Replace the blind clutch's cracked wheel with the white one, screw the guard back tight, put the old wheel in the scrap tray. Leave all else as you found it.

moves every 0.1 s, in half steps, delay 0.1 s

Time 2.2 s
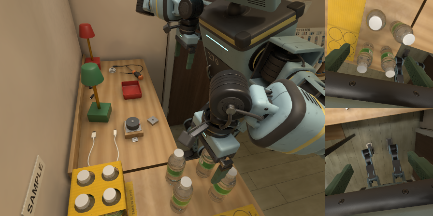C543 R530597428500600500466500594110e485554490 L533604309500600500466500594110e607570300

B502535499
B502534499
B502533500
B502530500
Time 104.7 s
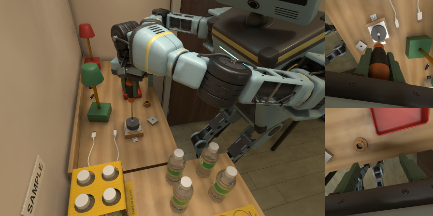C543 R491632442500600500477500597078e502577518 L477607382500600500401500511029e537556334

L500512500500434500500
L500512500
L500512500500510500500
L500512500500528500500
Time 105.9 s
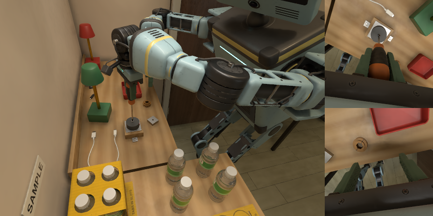C543 R491632442500600500477500597078e503577518 L477610382500600500464500593029e537559334

L500510500502612501500
L499510502500612500500
L499510502500612500500e496508503
L499510502500612500500e501504498
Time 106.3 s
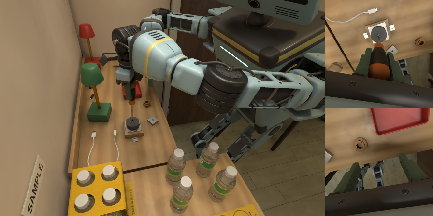C543 R491632442500600500477500597078e503577518 L477610382500600500545500589029e537561334

L500510500500612500500e498508499
L500510500500612500500e498510499
L500510500500612500500e498510499
L500510500500612500500e498508499
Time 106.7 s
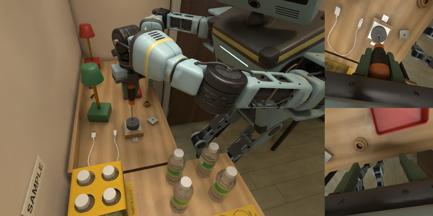C543 R491632442500600500477500597078e503577518 L477610383500600500593500536029e537561334

L500510500500612500500e498508499
L500510500500612500500e498508499
L500510500500614500500e498508499
L500510500500614500500e498510499
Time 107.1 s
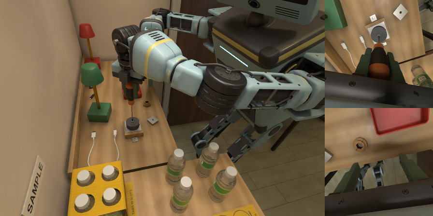C543 R491632442500600500477500597078e503577518 L477610383500600500589500454029e537562334

L500510500500612500500e498510499
L500510500500612500500e498510499
L501510498500612500500e499508497
L501510498503604499500e500506496
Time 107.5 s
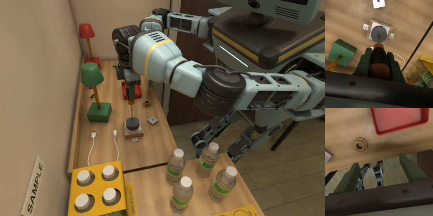C543 R491632442500600500477500597078e502577518 L477610383500600500525500403029e536563334

L498510499501566498500
hold
hold
hold
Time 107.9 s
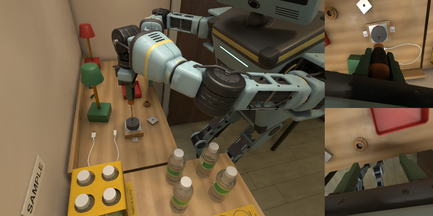C543 R491632442500600500477500597078e502577518 L477610382500600500486500401029e536563334

L500494500502474501500
L500482500502444501500
L500480500501418498500
L500490500501402498500e501488503
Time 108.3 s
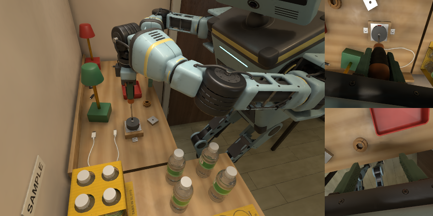C543 R491632442500600500477500597078e502577518 L477607382500600500524500403029e536562334

L499498502500396500500
L500500500498396499500
L500502500499396497500
L500500500500394500500e500494500
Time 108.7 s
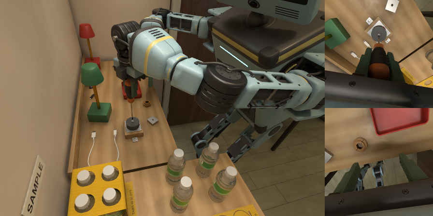C543 R491632442500600500477500597078e503577518 L477607382500600500581500441029e537561334

L500500500500394500500
L500498500500394500500
L500498500501394498500e498494504
L500500500501396498500
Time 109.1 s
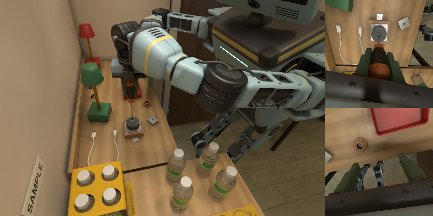C543 R491632442500600500477500597078e503577518 L477607382500600500599500517029e537561334

L500500500500396500500
L500502500500394500500e500494500
L498500499500394500500
L500500500501394498500
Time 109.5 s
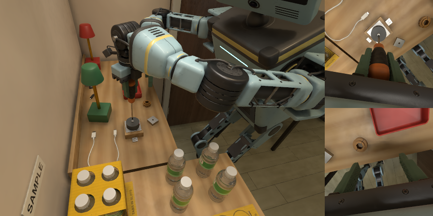C543 R491632442500600500477500597078e503577518 L477607382500600500548500588029e537559334

L500504500501394498500e503492499
L500508500498402499500
L500508500500440500500
L500510500
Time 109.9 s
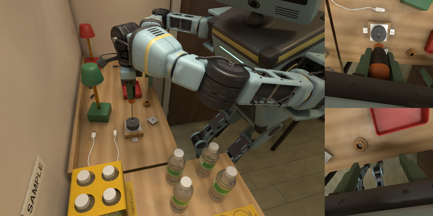C543 R491632442500600500477500597078e503577518 L477608382500600500484500599029e537558334

L501512498500510500500
L500514500500528500500
L499512502500550500500
L499512502500574500500
